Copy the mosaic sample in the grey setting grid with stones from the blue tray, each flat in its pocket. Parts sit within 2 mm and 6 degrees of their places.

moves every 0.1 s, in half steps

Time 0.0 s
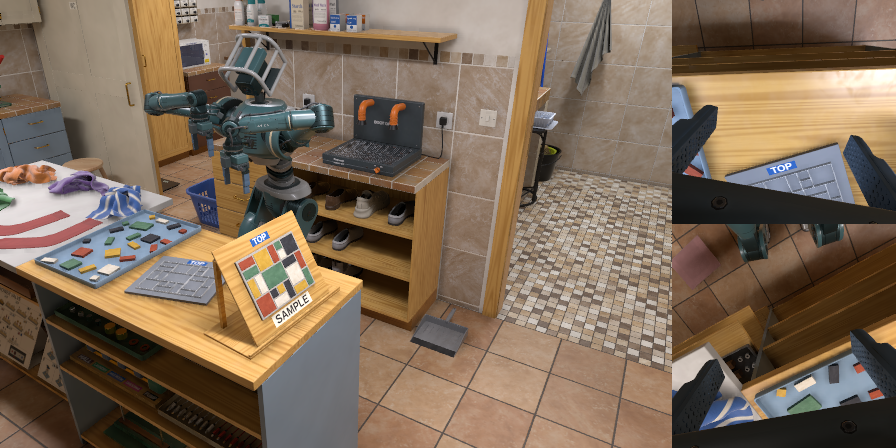C526 R370667747500600500569500428110e312628793 L417674670500600500568500427110e492613675

hold
B499502499
B497508496
B495517493
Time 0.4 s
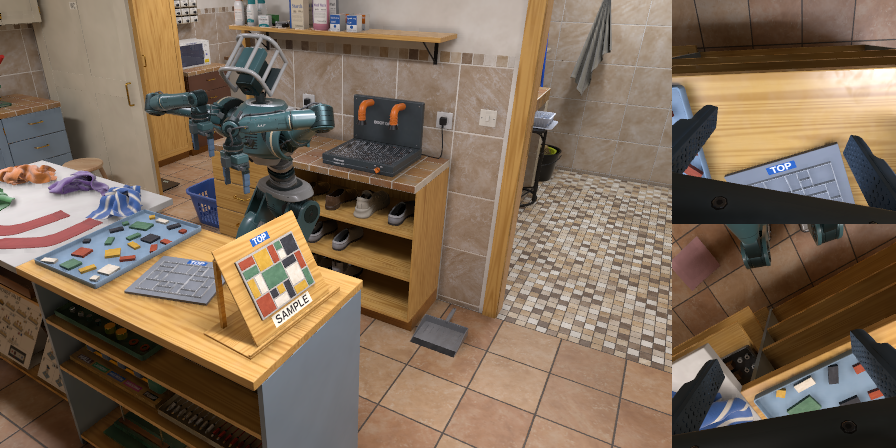C526 R370667747500600500569500428110e313628793 L418674670500600500568500427110e493613674

B493524490
B491529487
B490532485
B490533485
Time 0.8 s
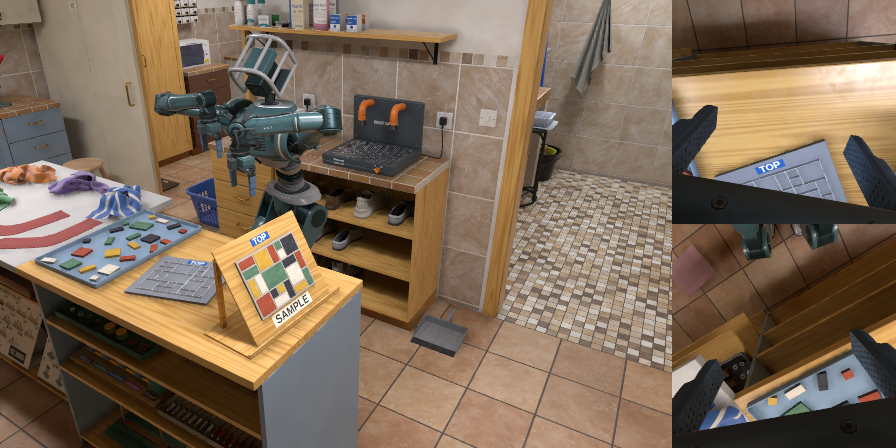C526 R379667743500600500566500425110e324628791 L424674665500600500565500424110e499613666

B491530487
B492525489
B494518492
B496510495
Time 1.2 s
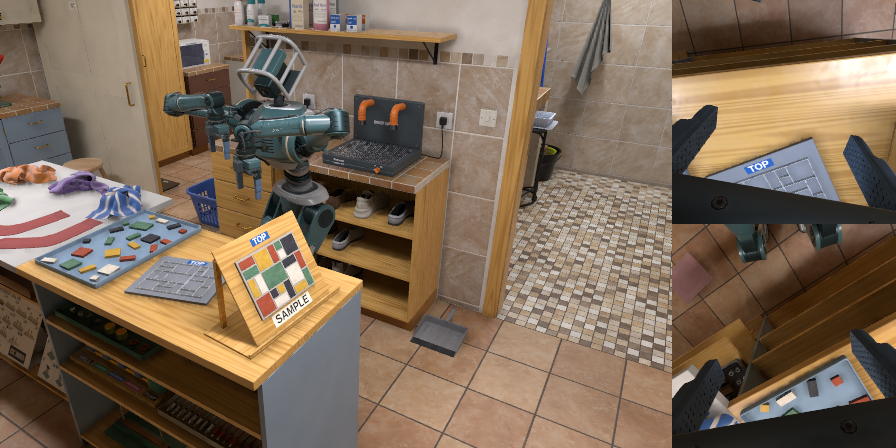C526 R388667739500600500564500423110e334628789 L430674659500600500563500422110e505614658

hold
hold
hold
hold
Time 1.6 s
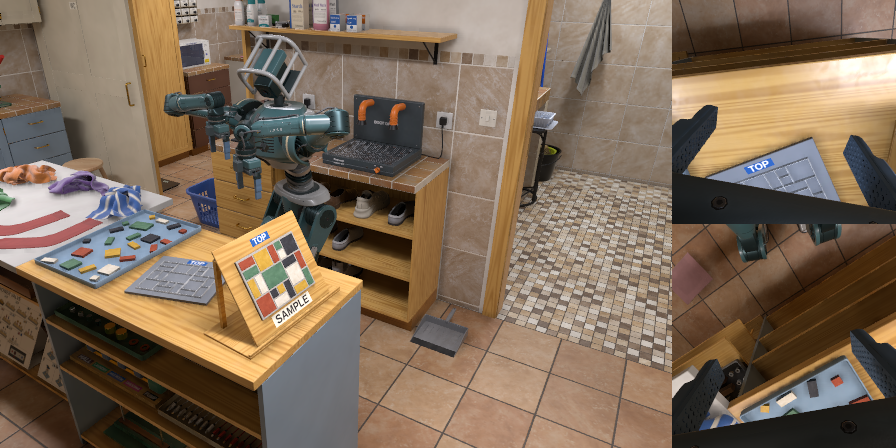C526 R388667739500600500564500423110e335628789 L430674659500600500563500422110e505614658

hold
hold
hold
L508488488499508497500
L517476473495516496500
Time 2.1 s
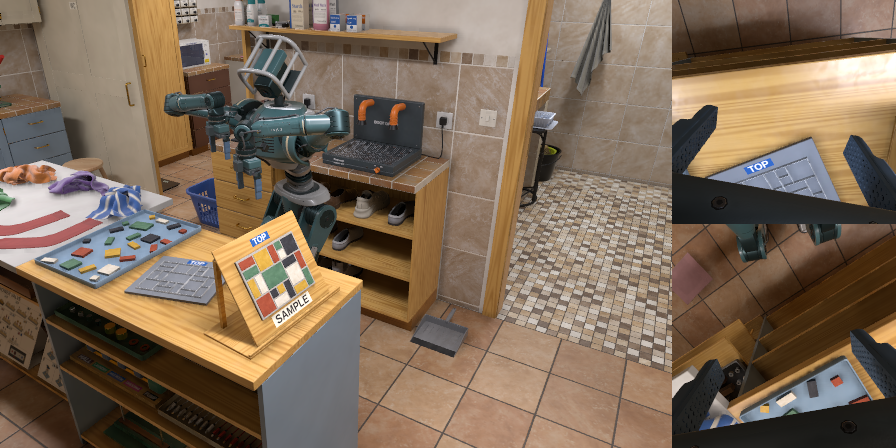C526 R389667739500600500564500423110e335628789 L431673658501600500561499421110e506614658

L525462456494522495500
L533452445493526492500
L541444433493528492500
L545442424493530492500
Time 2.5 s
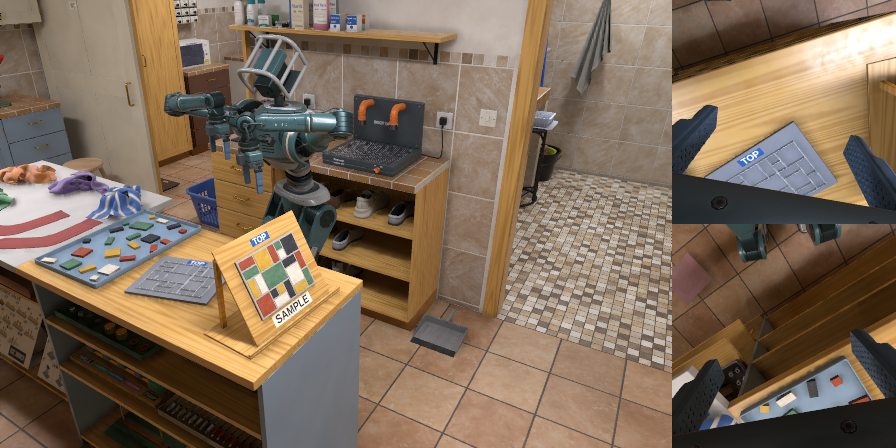C526 R389667739500600500564500423110e335628789 L437664647505600494546493411110e509615659

L549444419493528492500
L550448417494528490500
L549454415492528489500
L550458413491528491500e505488509
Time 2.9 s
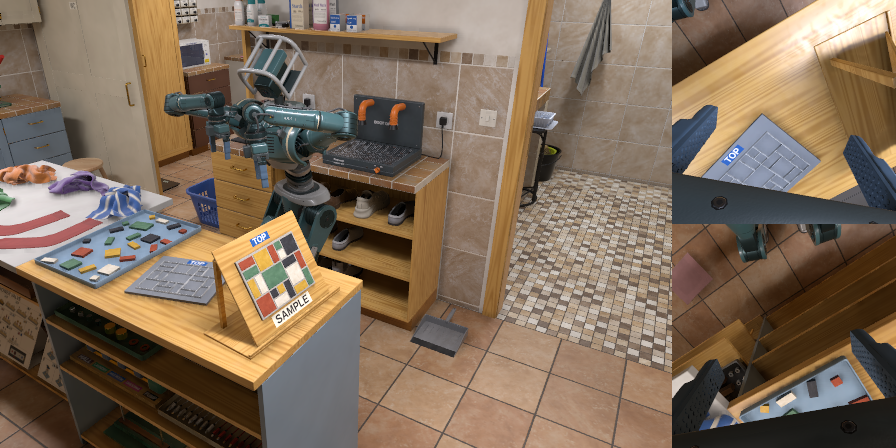C526 R389667739500600500564500423110e335628789 L447653630508599488526487404110e512615660

L553462410491528491500e504476515
L554466408491528491500e501480512
L554476404491528491500
L554484404491528491500
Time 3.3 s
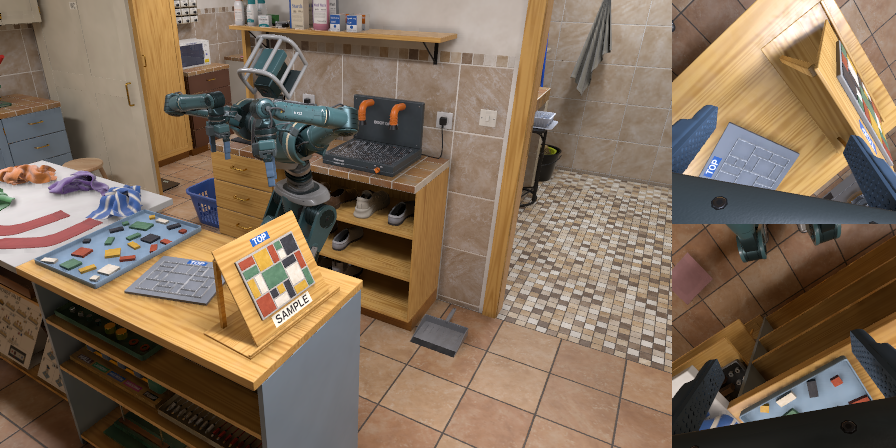C526 R389667739500600500564500423110e335628789 L457646614510598482508481402110e512613662

L555492402491528491500
L554498404491528491500
L556508405491528491500
L554514404489530490500
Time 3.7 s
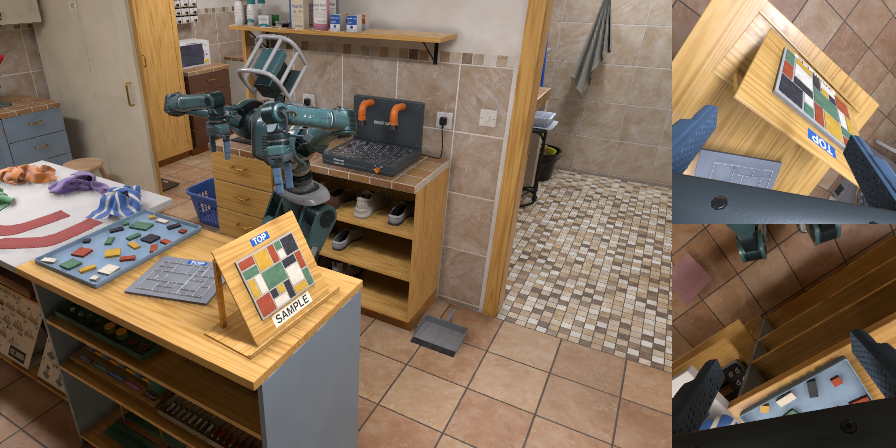C526 R389667739500600500564500423110e335628789 L469645591511596474484476404110e510614660

L548518412489530490500
L543520423491528491500
L531516444492522494500
L518512462494514495500
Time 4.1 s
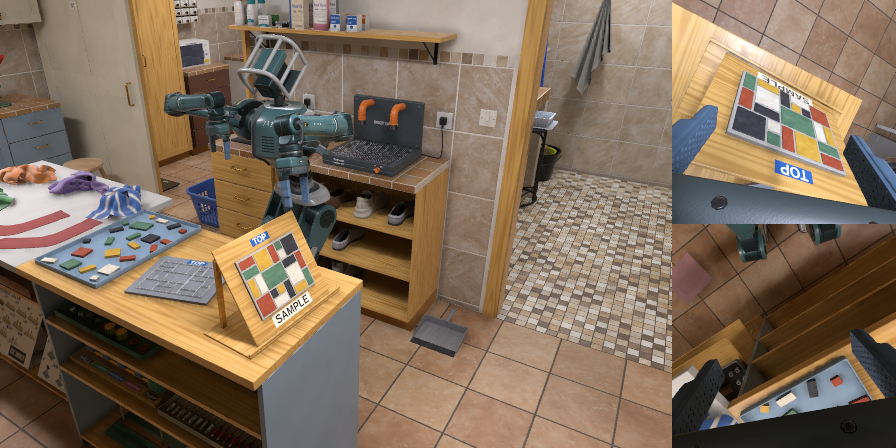C526 R389667739500600500564500423110e335628789 L477649577511594468467473410110e508616657

L508506479
L502502492498502499500
hold
hold
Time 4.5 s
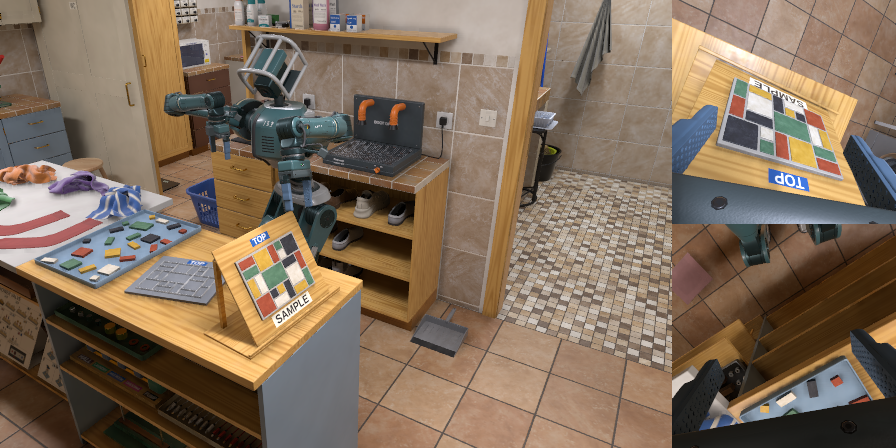C526 R389667739500600500564500423110e335628789 L479650573511593465462471412110e507617657

hold
L500500500 B501501506
B504503515
B507506527
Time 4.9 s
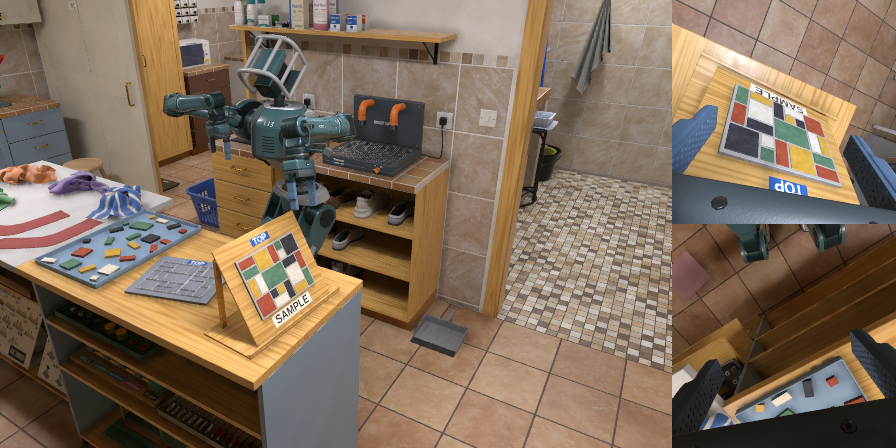C526 R389667736500600500566500425110e334628786 L484650573512593465465471411110e509617657

B509509537
B511512547
B513514556
B515516565
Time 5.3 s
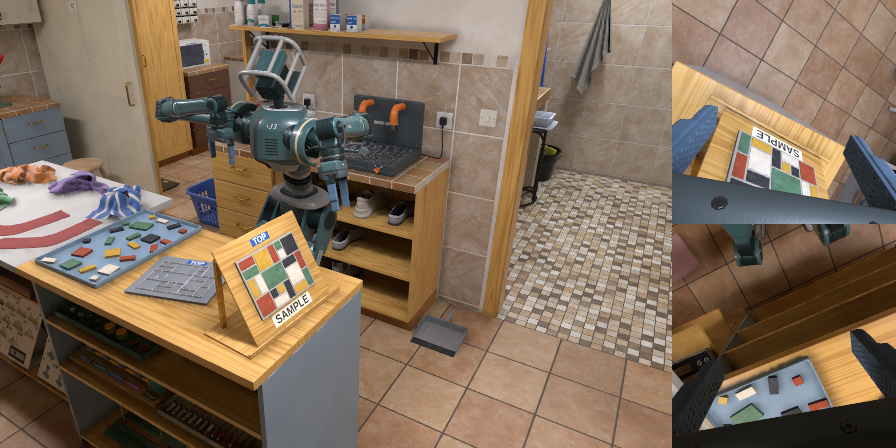C526 R395667721500600500576500435110e333628764 L512650573516593467478471407110e524617659

B516517571
B517519577
B518520581
B519520582
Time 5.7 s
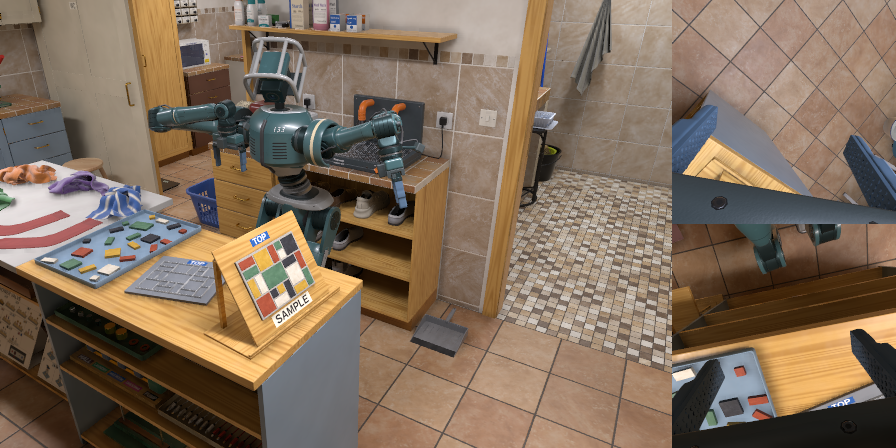C526 R408667698500600500589500454110e338628728 L556650580523593472499471404110e547617667

B519520582
B519520582
B518520581
B517518575
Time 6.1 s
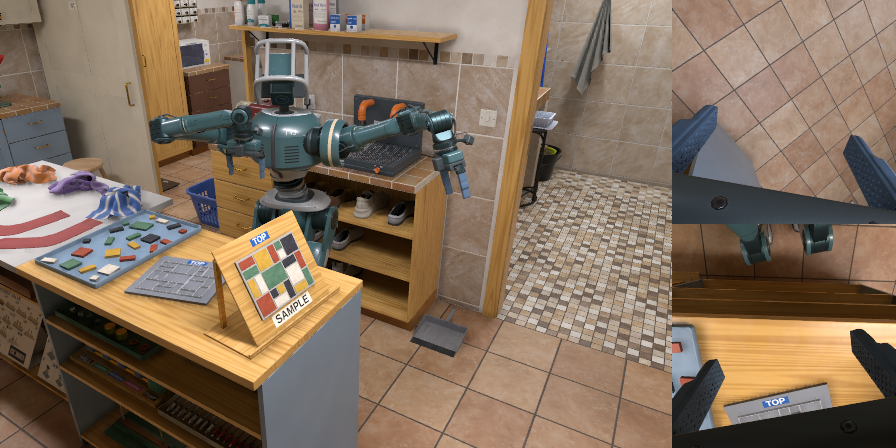C526 R425667681500600500596500473110e352628691 L593650596528593477519471406110e569617681

B516517570
B514515562
B512514555
B510511545
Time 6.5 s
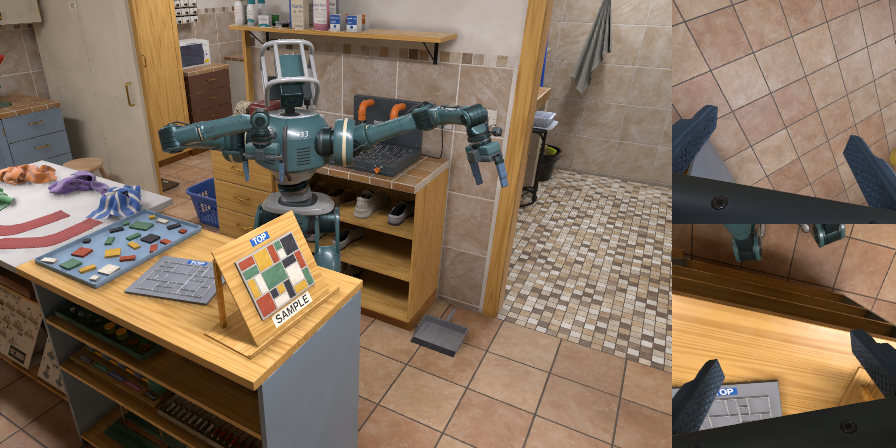C526 R444667668500600500600500493110e369628665 L626650619532593483538471412110e584617696

B509508536
B506505525
B503503514
hold
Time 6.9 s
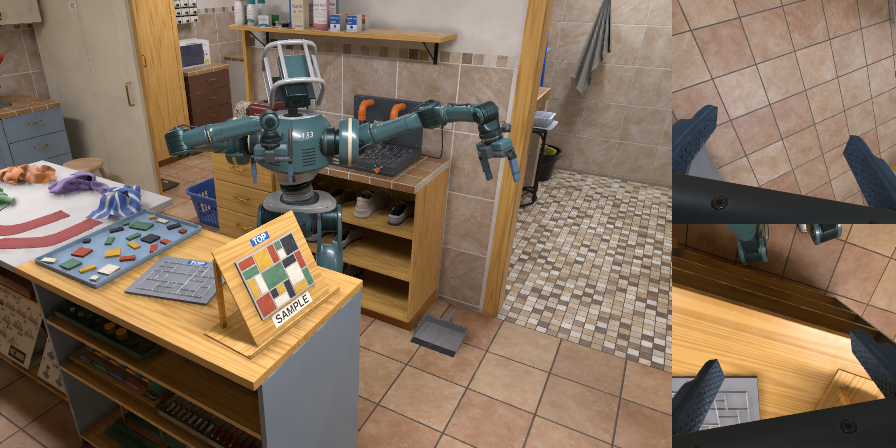C526 R450667664500600500600500499110e377628655 L635650627533593485543471414110e589617703

hold
hold
hold
hold
hold
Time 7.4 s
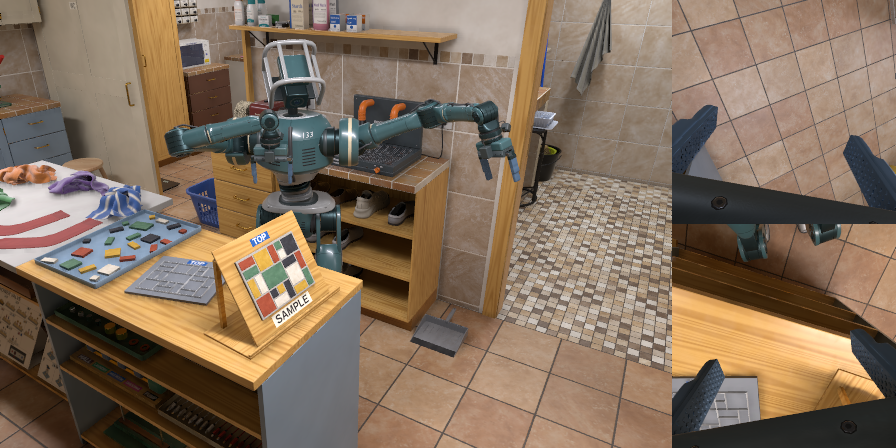C526 R450667664500600500600500499110e377628655 L635650627534593486543471414110e589617703

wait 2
R499500497500502500500
R495502491501510498500
R488504483502520496500
R482506474503530495500
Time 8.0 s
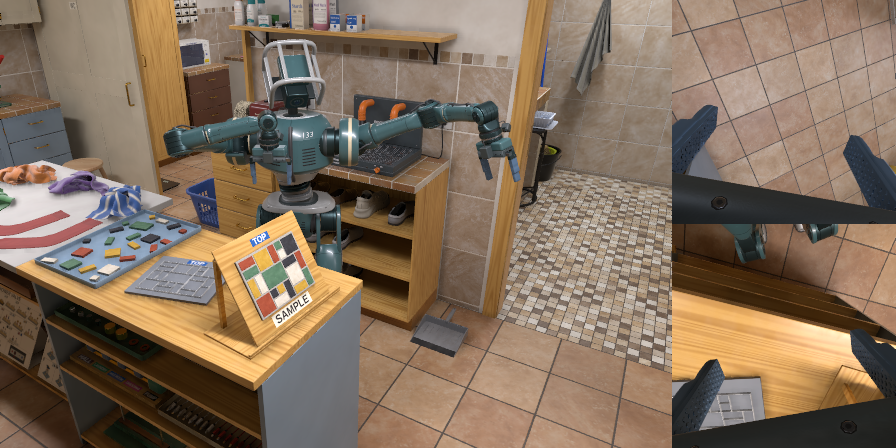C526 R449668663501600500600499492110e375629656 L635650627534593486543471414110e589617703

R474508466503542493500
R467510458506552492500
R457514451507562490500
R446520446509570491500
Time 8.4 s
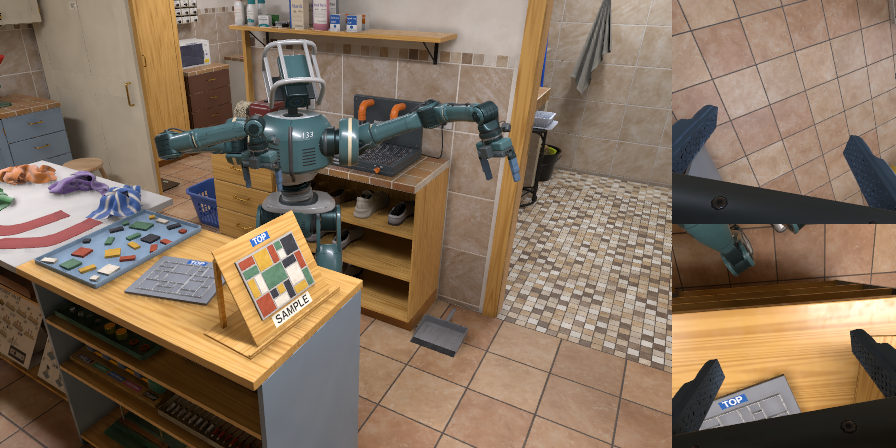C526 R442670654507600503590495457110e365633660 L635650627533593486543471414110e589617703

R434524442509578491500
R420530440511586490500
R407536443511592490500
R391542446512600493500
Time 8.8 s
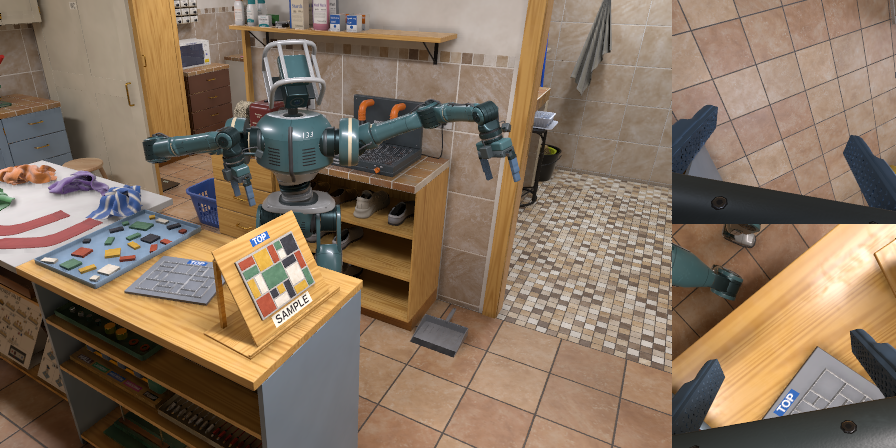C526 R426676642517599503548495413110e350640671 L635650627533593486543471414110e589617703

R380546454513602495500
R367552464515606496500
R354558477517608497500
R345560491518608500500
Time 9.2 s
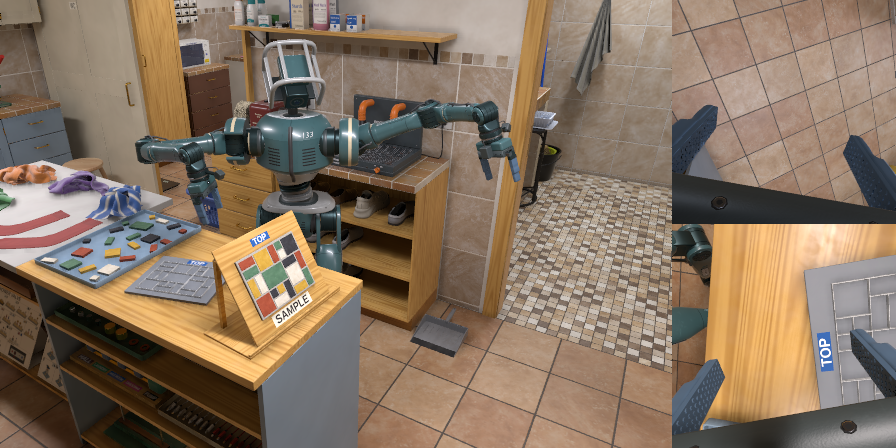C526 R402686635521598500484503401110e337646690 L635650627533593486543471414110e589617703

R343560510517608501500
R340560526516606503500
R341556542515602505500
R345554557514600507500
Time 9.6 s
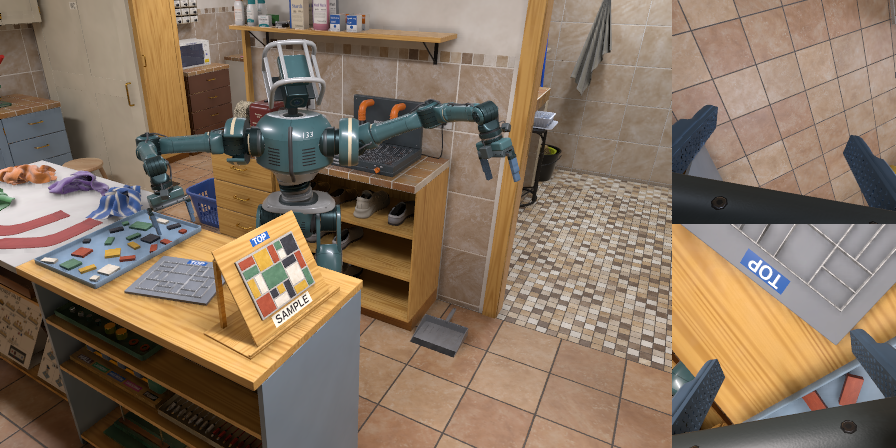C526 R365699639518598496415513449110e330649712 L635650627533593486543471414110e589617703

R351548571514596507500
R365540580512588508500
R377534583511580510500
R391528586509572509500e509490579
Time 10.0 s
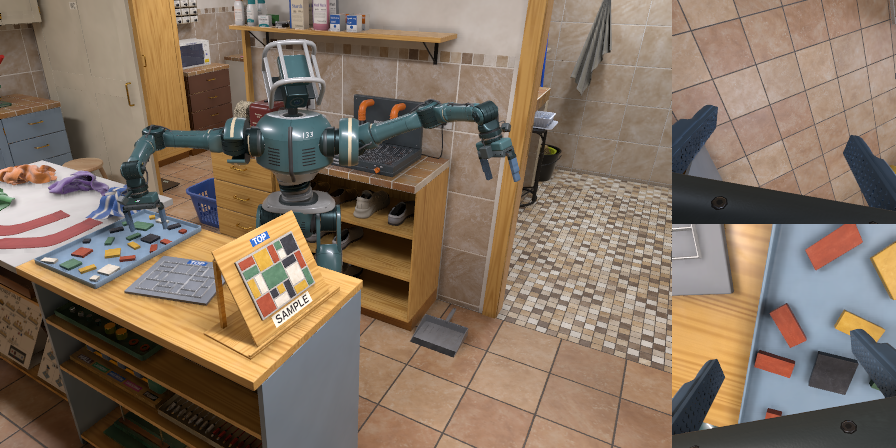C526 R337708656510599496401510512110e329646733 L635650627533593486543471414110e589617703

R405522584509564509500e511496570
R421518578507556508500e513494557
R437512568506546510500
R452508555506536507500
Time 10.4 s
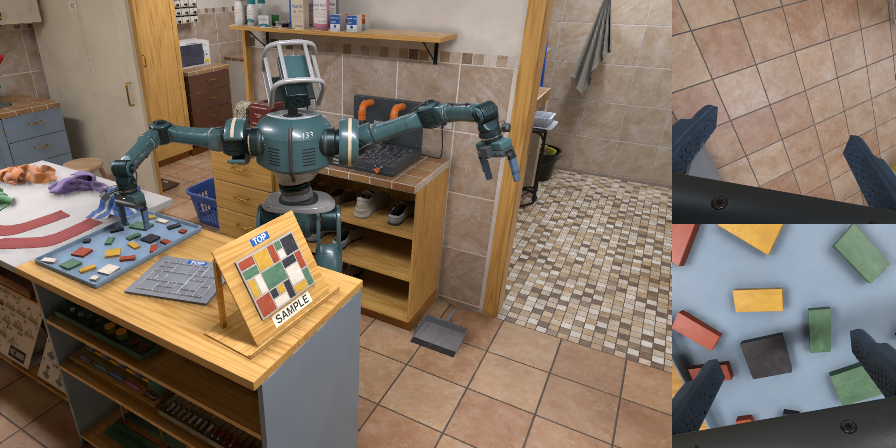C526 R319712672503600499414503551110e332645746 L635650627534593486543471414110e589617703

R469504538502524505500
R483504523501512503500
R493500510502504501500
hold
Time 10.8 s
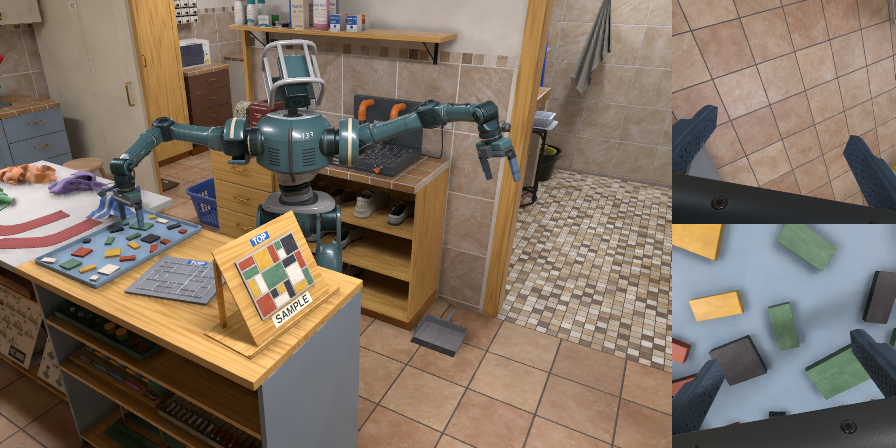C526 R315713678500600500421500561110e333644749 L635650627534593486543471414110e589617703

R501500498
hold
R501502498500500500460
R500506500500500500460
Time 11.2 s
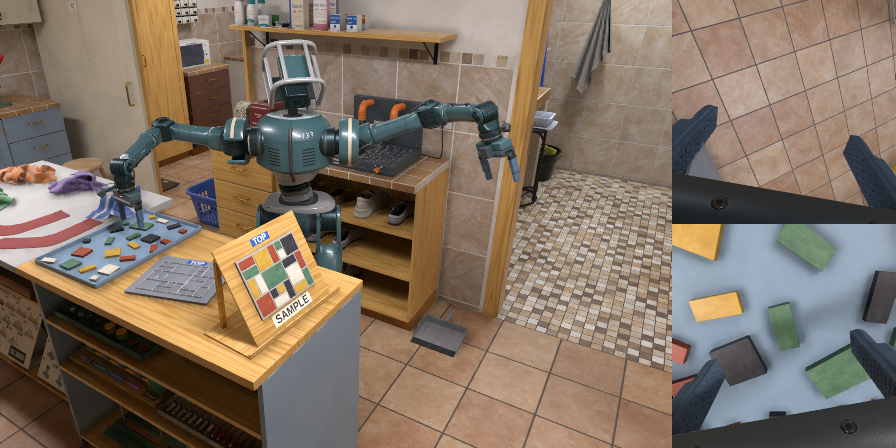C526 R315713678500600500421500561105e333644749 L635650627534593486543471414110e589617703

R498510499500500500460
R498514499500498500460
R499514497500498500460
R499514497502498501460
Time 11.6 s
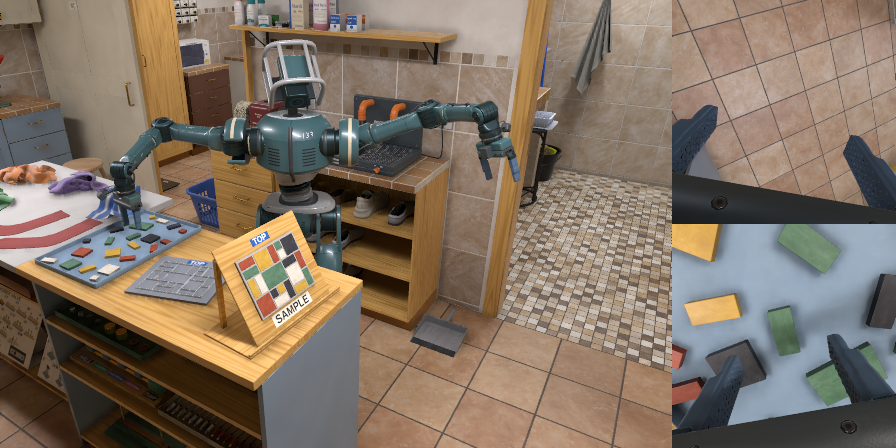C526 R315715677500600500420500560073e333644748 L635650627534593486543471414110e589617703

R498514499502500501464
R498514499
R498514499499498502500
R499514497
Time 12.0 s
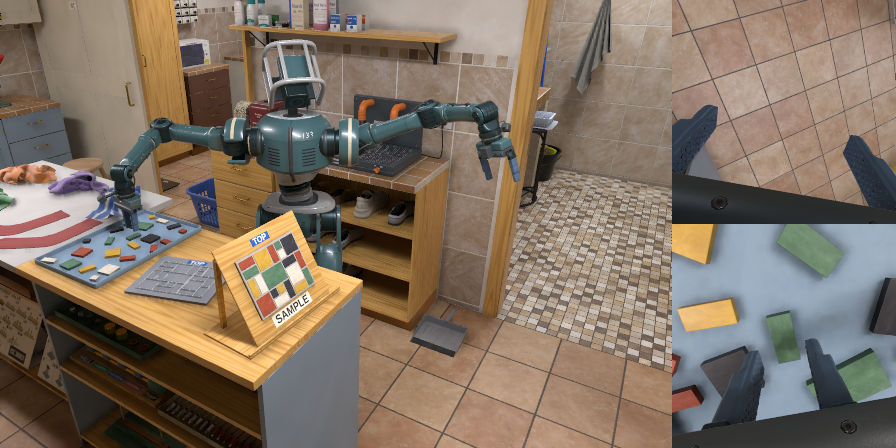C526 R314719677499600501420499560037e332644747 L635650627534593486543471414110e589617703

R499512497
R499508497
hold
hold
hold
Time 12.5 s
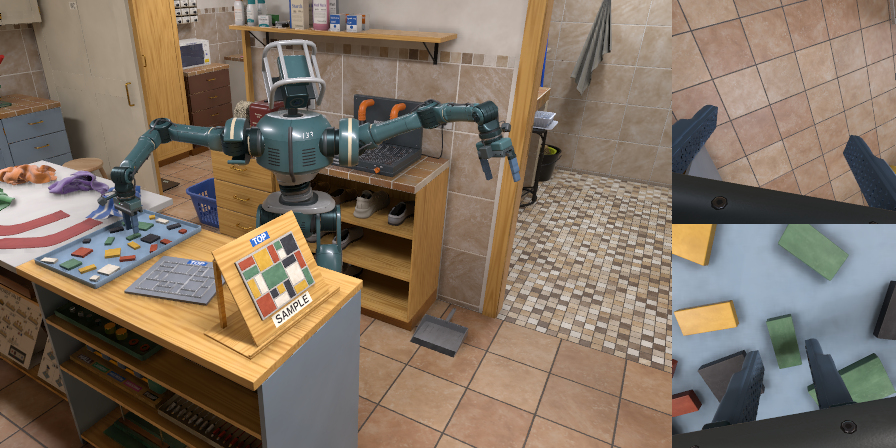C526 R314720677499600501420499559037e332644746 L635650627534593486543471414110e589617703

R499512502
R499524502501500498500
R499526502
R499520502
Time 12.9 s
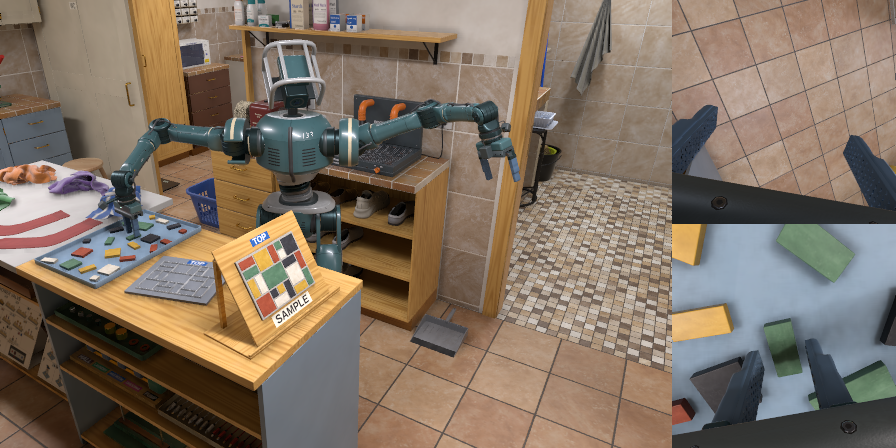C526 R314724677500600501419499559037e332644745 L635650627534593486543471414110e589617703

R500512500
R500506500
hold
R500502500
R500500500500500500481
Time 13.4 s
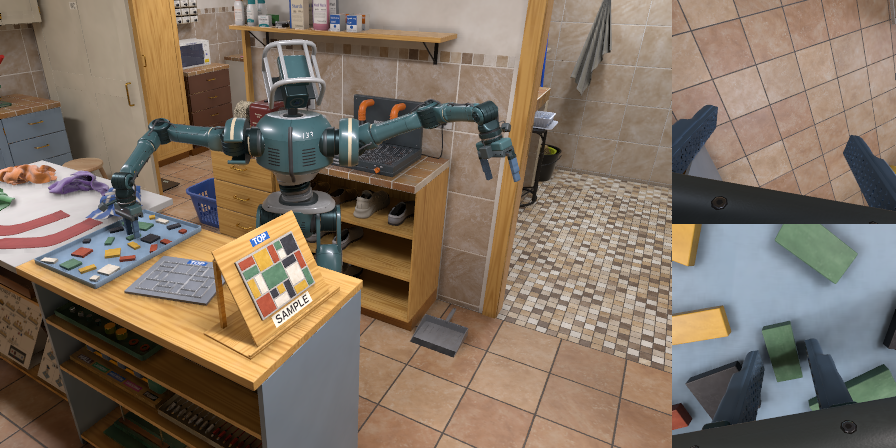C526 R314726677500600501420499559037e332644745 L635650627534593486543471414110e589617703

R500500500
hold
hold
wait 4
R501492498
